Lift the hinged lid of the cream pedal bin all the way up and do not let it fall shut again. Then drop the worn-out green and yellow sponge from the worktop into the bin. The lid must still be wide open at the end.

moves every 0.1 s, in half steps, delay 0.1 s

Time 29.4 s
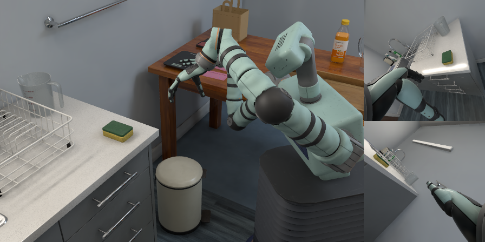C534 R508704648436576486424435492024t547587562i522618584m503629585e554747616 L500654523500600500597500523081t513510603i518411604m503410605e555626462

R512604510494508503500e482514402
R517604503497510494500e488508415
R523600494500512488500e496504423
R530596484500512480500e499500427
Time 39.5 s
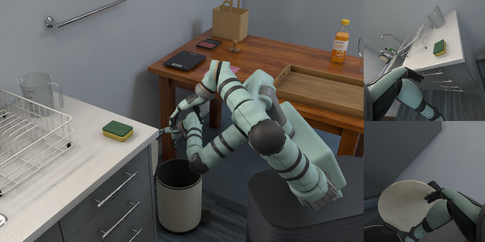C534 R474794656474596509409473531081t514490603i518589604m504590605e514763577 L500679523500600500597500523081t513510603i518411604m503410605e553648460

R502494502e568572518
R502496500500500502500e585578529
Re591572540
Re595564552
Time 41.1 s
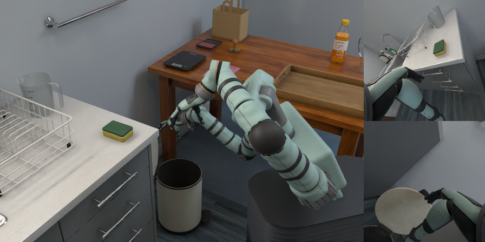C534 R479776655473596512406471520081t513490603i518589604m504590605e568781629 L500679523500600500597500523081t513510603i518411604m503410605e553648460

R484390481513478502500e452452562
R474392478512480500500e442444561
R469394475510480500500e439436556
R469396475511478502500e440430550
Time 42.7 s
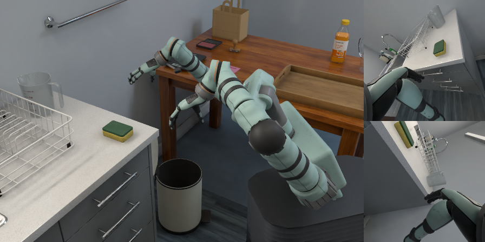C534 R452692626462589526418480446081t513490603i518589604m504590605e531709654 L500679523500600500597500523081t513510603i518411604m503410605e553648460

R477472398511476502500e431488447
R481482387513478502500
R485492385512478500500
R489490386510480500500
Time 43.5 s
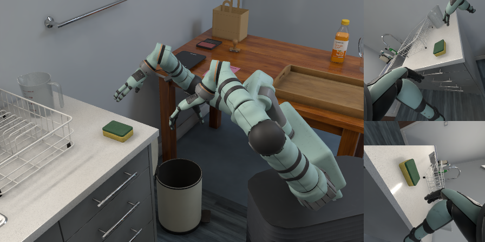C534 R443686577454584528440494421081t513490603i518589604m504590605e504699624 L500679523500600500597500523081t513510603i518411604m503410605e553648460

R498500391508486499500
R501500396506488499500
R503498418504490501500
R502498443504492501500e487506450
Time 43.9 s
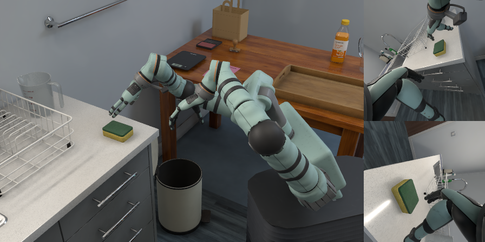C534 R442686553452583528448499415081t513490603i518589604m504590605e498697608 L500679523500600500597500523081t513510603i518411604m503410605e553648460

R503498471e493508471
R502498491e496508489
hold
hold
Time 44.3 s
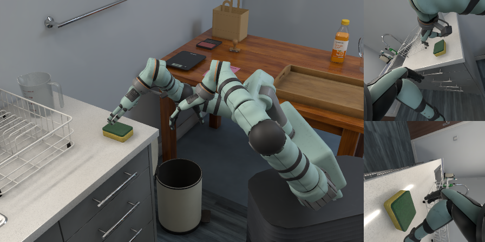C534 R442687548451583528450500413081t513490603i518589604m504590605e497697605 L500679523500600500597500523081t513510603i518411604m503410605e553648460

hold
hold
R506496501
R506496501
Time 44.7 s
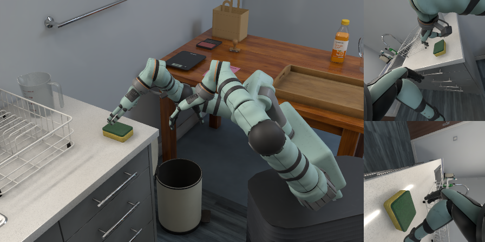C534 R442686548451583528450500413081t513490603i518589604m504590605e497697605 L500679523500600500597500523081t513510603i518411604m503410605e553648460

R504496499
hold
hold
R498510500
R492526499
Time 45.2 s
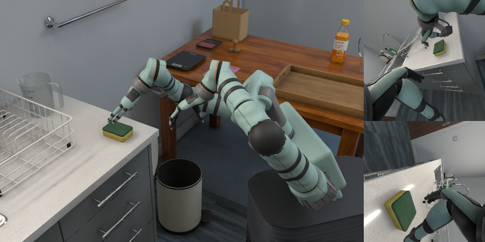C534 R442686548451583528450500413081t513490603i518589604m504590605e497697605 L500679523500600500597500523081t513510603i518411604m503410605e553648460

R492534499
R494534499
R500532500
R502528500
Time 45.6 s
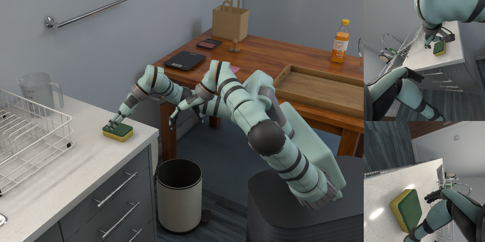C534 R440695548451583528450500413081t513490603i518589604m504590605e496703607 L500679523500600500597500523081t513510603i518411604m503410605e553648460

R504526499
R504522499
R502512500
hold
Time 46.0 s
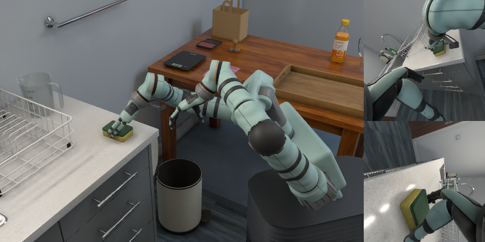C534 R440701548451583528450500414081t513490603i518589604m504590605e497707609 L500679523500600500597500523081t513510603i518411604m503410605e553648460

hold
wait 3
R502498498
hold
hold
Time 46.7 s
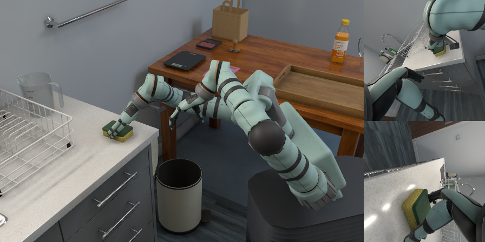C534 R440701548451583528450500413081t513490603i518589604m504590605e497707609 L500679523500600500597500523081t513510603i518411604m503410605e553648460

hold
Rt500505501i500490502m500494500
Rt500511501i500485501m500488500
Rt500512501i500485501m500487500
Rt500512500i500489500m500487500
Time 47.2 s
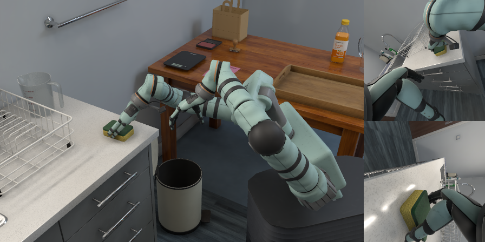C534 R440701548451583528450500413066t513499605i518576605m504580605e497707609 L500679523500600500597500523081t513510603i518411604m503410605e553648460

Rt500511500i500495500m500488500
Rt500510500i500495500m500495500
Rt500506500i500495500m500495500
Rt500501500m500495500
Rt500502500i500499500m500499500
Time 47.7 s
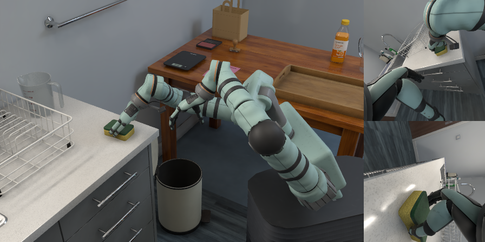C534 R440701548451583528450500413053t513505604i518571605m504571605e497707609 L500679523500600500597500523081t513510603i518411604m503410605e553648460

Rt500507500i500497500m500498500
Rt500513500i500494500m500497500
Rt500514499m500496499
R504488499i500493499m500496499
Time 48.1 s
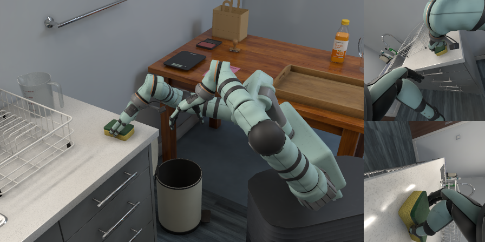C534 R440701548451583528450500413048t513509605i518569606m504570605e497707609 L500679523500600500597500523081t513510603i518411604m503410605e553648460

R504472499t500511499i500492499m500495499
R502454500t500511499m500494500
R502440500i500493499
R504440499m500495500
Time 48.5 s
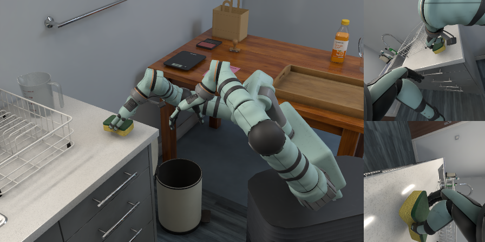C534 R440693548452583528450500413041t513513604i518566605m504567605e496701606 L500679523500600500597500523081t513510603i518411604m503410605e553648460

R504452499500500500500t500507500
R504470497t500505500i500496500
R502486500t500504500i500497500
Rt500504499
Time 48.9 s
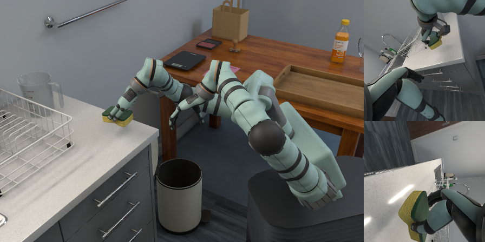C534 R440686548452583528450500413041t512512605i518565605m504566605e497697604 L500679523500600500597500523081t513510603i518411604m503410605e553648460

Rt500503500i500498500m500498500
hold
R506494511496498503500t501504500
R512490532491492506500
R517484558483488509500
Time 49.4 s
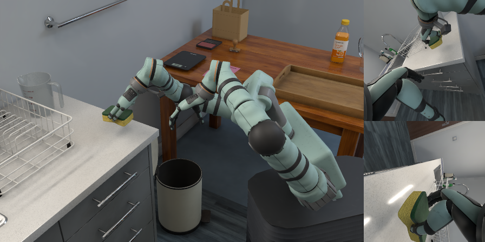C534 R440686550450583526451498413045t513509605i518566605m504567606e497698608 L500679523500600500597500523081t513510603i518411604m503410605e553648460

R521478580478484512500t500506500
R519476590476480515500t500507499i500496499e529548580
R513476591474480515500t500508499m500497499e529552568
R510490590474484513500t500509499i499495500
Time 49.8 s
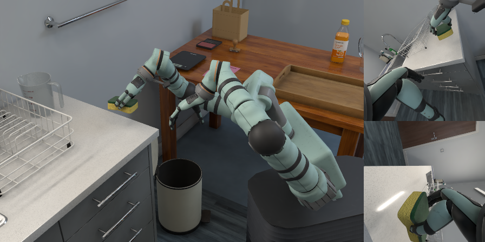C534 R444682567440580504465478409044t513510605i518566605m504567606e504707626 L500679523500600500597500523081t513510603i518411604m503410605e553648460

R513512593475492509500t500507499i499496500
R519530592479500506500t500506500i500497500e550566564
R528548586484510501500t500505500e555574555
R533562579487516498500t500504500i500498500e557576546
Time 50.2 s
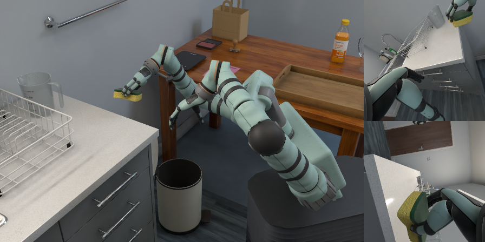C534 R447686587434574488471460413043t513510604i518566605m504566605e515722641 L500679523500600500597500523081t513510603i518411604m503410605e553648460

R534570575489518496500m500498500e557580536
R534572573491520494500e556580526
R535574569492522491500t500504500i500498500e556578518
R537574568492524491500e559576510
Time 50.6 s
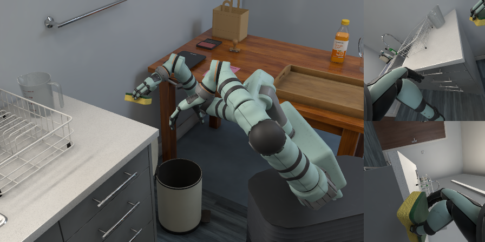C534 R454702604434575490458453422045t513509605i518567606m504567605e529740648 L500679523500600500597500523081t513510603i518411604m503410605e553648460

R539574568492524491500t500506500i500497500e562574505
R539576566494524491500t500509499i500495499m500496499e563572499
R536578565494524489500t501514499i500492499m500495499e562568493
R536578565492524489500e563564487
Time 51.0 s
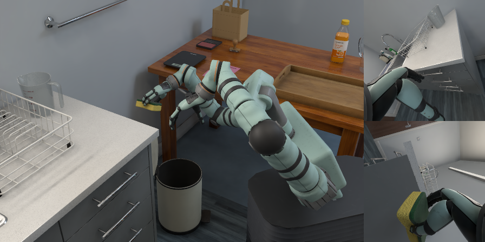C534 R462719619438578497443452434044t513510605i518566605m504566605e543756648 L500679523500600500597500523081t513510603i518411604m503410605e553648460

R536578565492524491500t500510499i500495499e563562480
R536578565492524491500t500506500i500497500m500497500e560558475
R536578563492524491500t500504500e558552471
R534580561494524489500i500498500m500498500e553548466
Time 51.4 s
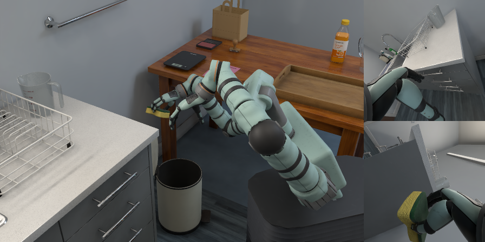C534 R470737634442582503429452449040t513512605i518565605m504566605e558769642 L500679523500600500597500523081t513510603i518411604m503410605e553648460

R533582557494524489500t500504499e548544461
R532584551492524489500t500504499e545542457
R531586547492524489500i500498500e539538456
R528588544494522487500t500505500e532534453
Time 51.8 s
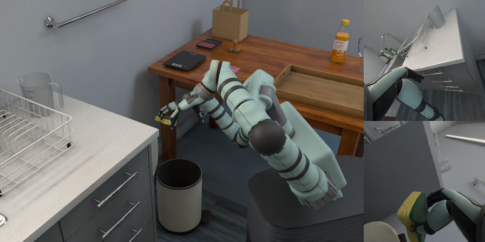C534 R477753645449586507419454463043t513510605i518566606m504566606e566776636 L500679523500600500597500523081t513510603i518411604m503410605e553648460

R526590540494522487500t500505500m500498500e526528453
R523592536492524487500e520526454
R522594531491524485500t500505500e514524453
R519594525491522485500e508522454
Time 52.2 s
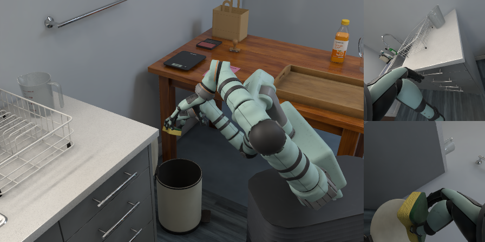C534 R483778655460591509409462484045t513509605i518566606m504566606e574784623 L500679523500600500597500523081t513510603i518411604m503410605e553648460

R516594519491522485500e502518457
R515596518493522483500e499516460
R515596514493520483500t501510499i500495499m500497499e493512461
R512596508491520485500t501511499i500494499m500496499e489510463
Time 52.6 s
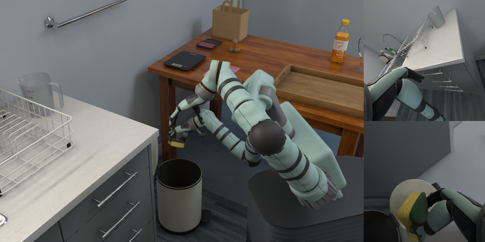C534 R487800660472596508404472502045t512508605i518566606m504566606e574788614 L500679523500600500597500523081t513510603i518411604m503410605e553648460

R509598504491520485500e486510468
R506598501493520483500t500508499i500496499e480508471
R506596499493520483500t500506500i500497500m500497500e477504476
R506584499493516485500t500505500i500498500e477502484
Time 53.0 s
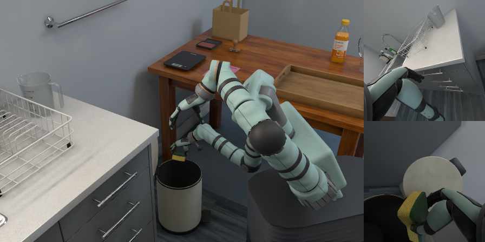C534 R489824661485599504403485518041t513511604i518565605m504566606e571789607 L500679523500600500597500523081t513510603i518411604m503410605e553648460

R506562499494512489500t500504500m500498499
R504536499497508492500i500498500
R502512500
Rt500505500
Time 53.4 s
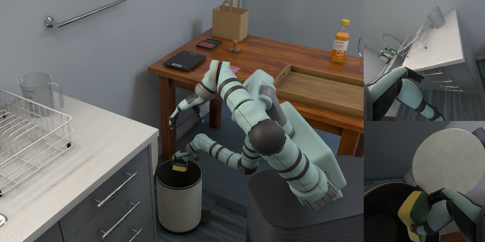C534 R490837661493600501404493526044t513510605i518566606m504566605e569789606 L500679523500600500597500523081t513510603i518411604m503410605e553648460

hold
Rt500505500
Rt500505500
hold
R500494500t500508500i500496500
Rt501512499i500494499m500496500
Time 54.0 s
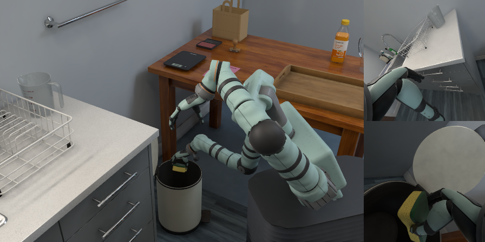C534 R490836661493600501404493526045t512509605i518566606m504566605e569789606 L500679523500600500597500523081t513510603i518411604m503410605e553648460

Rt501516498i499491498m500495499
Rt501513498i499492499
Rt500508499i500495499m500496499
Rt500505500i500497500m500497500
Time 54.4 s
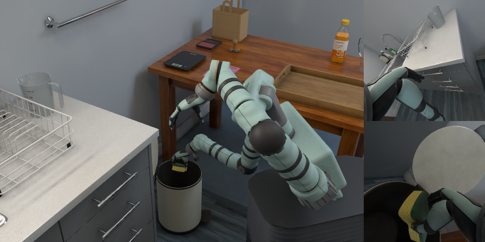C534 R490836661493600501404493526038t513514604i517564605m504565605e569789606 L500679523500600500597500523081t513510603i518411604m503410605e553648460

Rt500504500i500498500m500498500
Rt500498501i500504501m500504501
R502494500t500487501i500516501m499515501
Rt500480499i500520500m500522500
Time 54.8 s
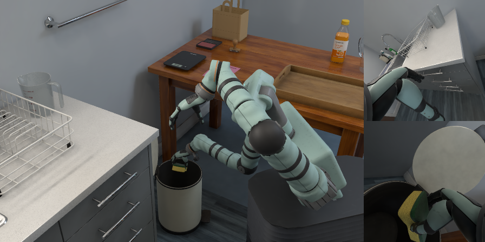C534 R490836661493600501404493526052t513506606i518571606m504571606e569789606 L500679523500600500597500523081t513510603i518411604m503410605e553648460

Rt500482497i500519497m500520498
Rm500512498
Ri500505498m500504499
R500496500t500498500i500501500
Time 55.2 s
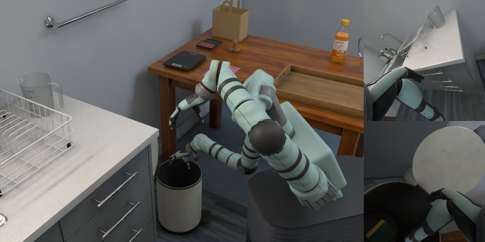C534 R490836661493600501404493526081t513490603i518589604m504590605e569789606 L500679523500600500597500523081t513510603i518411604m503410605e553648460

hold
hold
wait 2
R502494500
R502492500
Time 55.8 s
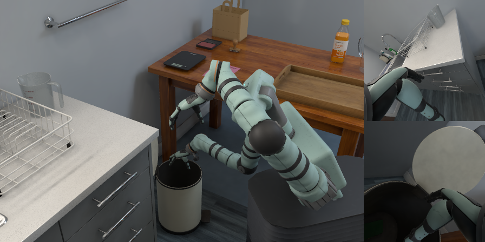C534 R490836661493600501404493526081t513489603i518589604m504590605e569789607 L500679523500600500597500523081t513510603i518411604m503410605e553648460

R502490500
R502486498
R502482498
R504468499
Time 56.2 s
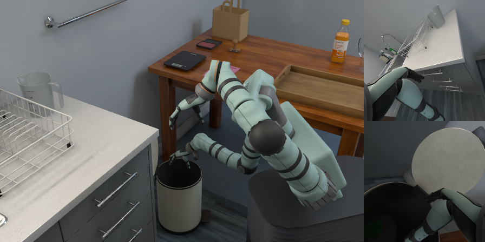C534 R490834661493600502404493526081t513489603i518589604m504590605e569789606 L500679523500600500597500523081t513510603i518411604m503410605e553648460

R508454499
R515436495e505502493
R521424492
R524420489
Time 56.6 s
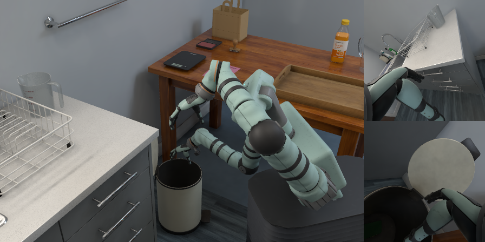C534 R492825660493600502404493526081t513489603i518589604m504590605e570790606 L500679523500600500597500523081t513510603i518411604m503410605e553648460

R530418488
R538420487e514500501
R540424487
R533440490
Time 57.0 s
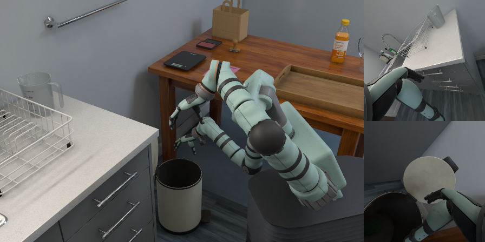C534 R499806657493600502404493526081t513489603i518589604m504590605e575790606 L500679523500600500597500523081t513510603i518411604m503410605e553648460

R525458491
R513476496
hold
hold
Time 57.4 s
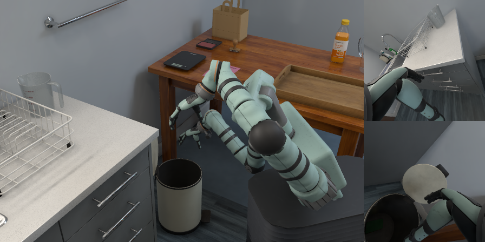C534 R503799656493600502404493526081t513489603i518589604m504590605e577789608 L500679523500600500597500523081t513510603i518411604m503410605e553648460

hold
hold
hold
hold
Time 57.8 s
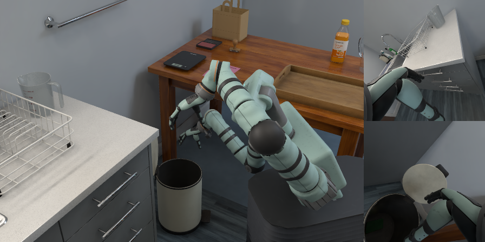C534 R503799656493600501404493526081t513489603i518589604m504590605e577789608 L500679523500600500597500523081t513510603i518411604m503410605e553648460

hold
hold
hold
hold
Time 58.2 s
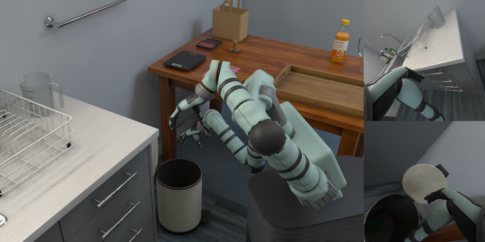C534 R503799656493600501404493526081t513489603i518589604m504590605e577789608 L500679523500600500597500523081t513510603i518411604m503410605e553648460

done
